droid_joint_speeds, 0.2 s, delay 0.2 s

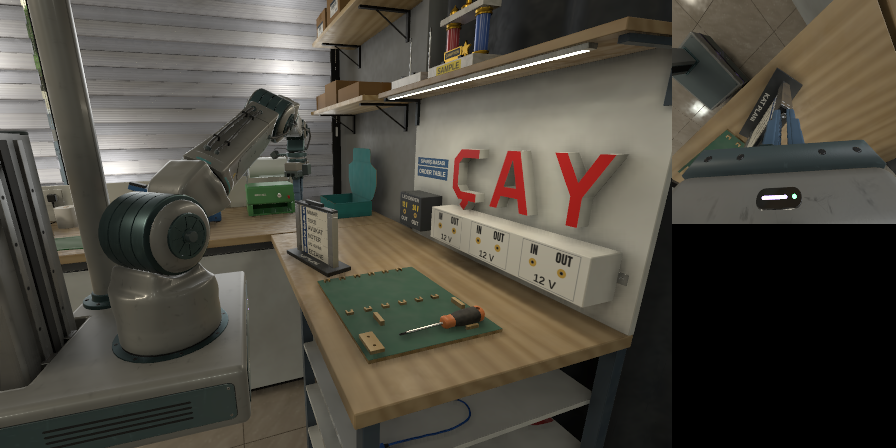R joints -52 57 31 48 -26 81 107, 361 608 1091, -1 -1 -100, 53 84 -1, 7. Torso joints 607. Base. Camera 193 -513 1285, 25 93 -25, 96 -27 -2

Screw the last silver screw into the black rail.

[-0.15, -0.08, -0.42, 0.06, 0.35, -0.10, 1.92, 1.00, 0.000, 0.000, 0.000, 0.00]
